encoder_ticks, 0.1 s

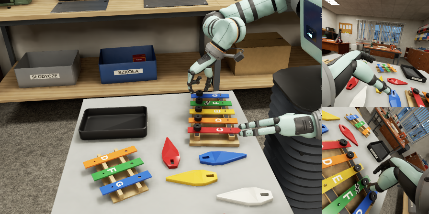R joints 74 27 -58 111 75 -122 117, 482 25 884, 0 0 -100, 99 14 0, 20, tips 13 17 104, 13 62 105, 5 37 62. L joints -27 58 29 137 54 -25 83, 417 358 964, 58 -65 -49, -81 -51 -29, 81, tips 13 10 103, 18 -89 104, 3 -89 105. Torso joints 189. Camera 669 954 1395, -6 -85 -52, -100 9 -4
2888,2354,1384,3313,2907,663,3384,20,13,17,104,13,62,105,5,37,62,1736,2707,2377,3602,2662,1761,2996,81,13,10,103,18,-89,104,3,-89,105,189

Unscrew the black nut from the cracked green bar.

2865,2336,1353,3291,2873,650,3439,12,13,25,103,13,55,104,5,37,61,1736,2707,2377,3603,2662,1761,2996,81,13,10,103,18,-89,104,3,-89,105,189
